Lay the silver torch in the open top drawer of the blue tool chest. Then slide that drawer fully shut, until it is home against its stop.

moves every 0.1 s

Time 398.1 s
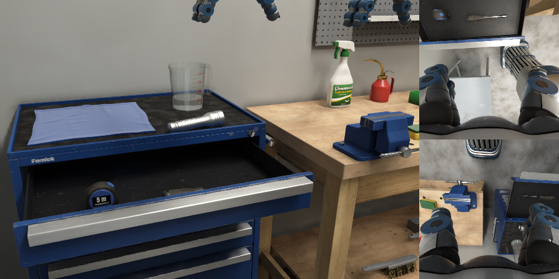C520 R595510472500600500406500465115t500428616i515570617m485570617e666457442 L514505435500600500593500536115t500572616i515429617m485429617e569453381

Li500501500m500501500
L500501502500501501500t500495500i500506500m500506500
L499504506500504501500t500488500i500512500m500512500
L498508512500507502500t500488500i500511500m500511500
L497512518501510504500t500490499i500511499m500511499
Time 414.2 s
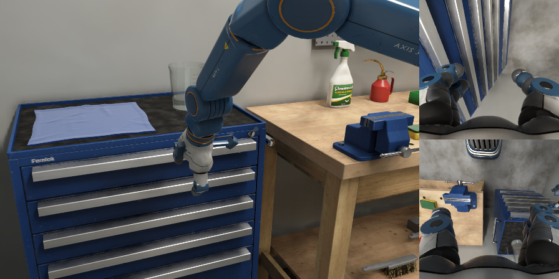C520 R595510472500600500406500465115t500428616i515570617m485570617e666457442 L492593450483588544532547418070t500546616i515453617m484454618e533496377

L502496495
hold
hold
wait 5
L501500499
hold
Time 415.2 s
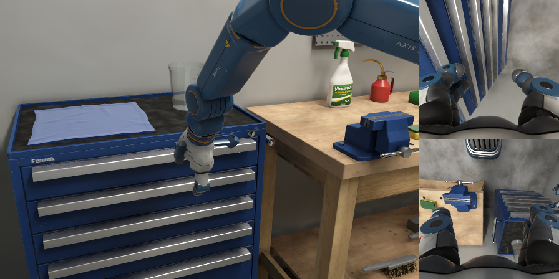C520 R595510472500600500406500465115t500428616i515570617m485570617e666457442 L492593450483588544532547418070t500546616i515454617m484454618e533495376

hold
hold
hold
hold
hold
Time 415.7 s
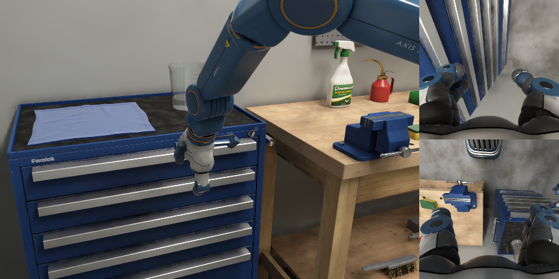C520 R595510472500600500406500465115t500428616i515570617m485570617e666457442 L492593450483588544532547418070t500546616i515454617m484454618e533495376

done
